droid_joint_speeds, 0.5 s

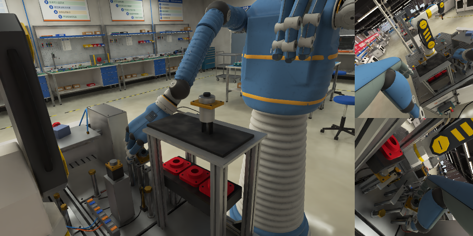R joints 98 -20 -8 54 -65 -24 65, 914 -179 1047, 4 -46 -89, 100 7 1, 48, tips 26 24 198, 26 126 199, 11 70 119, -18 64 105. L joints 153 36 29 112 -83 -42 61, 687 293 1449, 0 0 -100, -100 0 0, 154, tips 27 17 196, 37 -167 198, 7 -168 200, -22 -169 194. Torso joints 564. Camera 1330 514 1498, -63 -69 -35, -72 69 -6

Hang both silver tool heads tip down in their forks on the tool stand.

[-0.02, 0.11, 0.28, -0.19, 0.12, -0.29, -0.23, 0.68, 0.000, 0.000, 0.000, 0.000, 0.000, 0.000, 0.000, 0.000, 0.000, 0.000, -0.001, 0.003, 0.00, 0.00, -0.01, 0.01, -0.01, 0.01, 0.01, 0.00, 0.000, 0.000, 0.000, 0.000, 0.000, 0.000, 0.000, 0.000, 0.000, 0.000, 0.000, 0.000, 0.006]
